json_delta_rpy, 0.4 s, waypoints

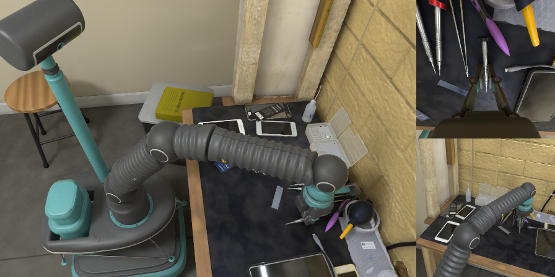R 617 -275 17, 9 1 -100, 12 -99 0, 8. Camera 301 -589 790, 8 62 -78, 99 -12 0

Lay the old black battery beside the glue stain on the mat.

{"arm": {"position": {"x": 0.4, "y": -0.2, "z": -0.5}, "rotation": {"roll": 0.0, "pitch": 0.3, "yaw": 0.2}, "grip": 0.21}}
